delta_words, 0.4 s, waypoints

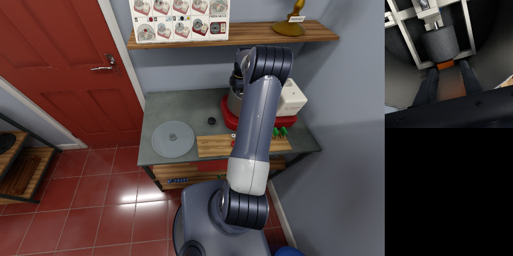R 243 579 634, 5 100 -2, 10 -2 -100, 37. Base. Camera 773, 0 82 57, 100 0 0

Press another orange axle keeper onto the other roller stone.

R right 54 up 59 near 45 tipaway 1 tipright 5 open 5
